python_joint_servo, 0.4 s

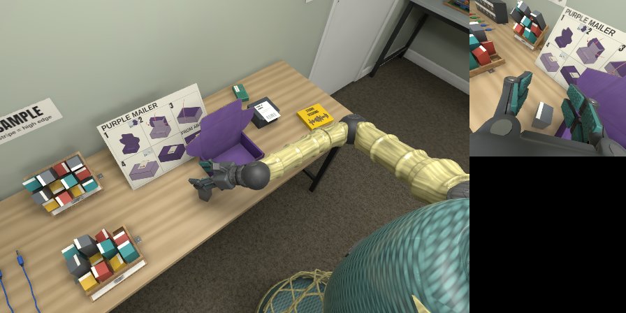R joints 57 29 103 123 15 73 63, 689 123 200, 74 40 -55, 47 -88 -1, 66. Torso joints 741. Base. Camera 253 371 1053, 41 -38 -83, -64 -77 4
arm.servo_j([1.000, 0.502, 1.805, 2.151, 0.258, 1.267, 1.095])
arm.gripper.move(0.066)
torso.move(0.741)
base.move(0.000, 0.000, 0.000)

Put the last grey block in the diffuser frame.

arm.servo_j([0.967, 0.518, 1.799, 2.156, 0.209, 1.298, 1.126])
torso.move(0.742)
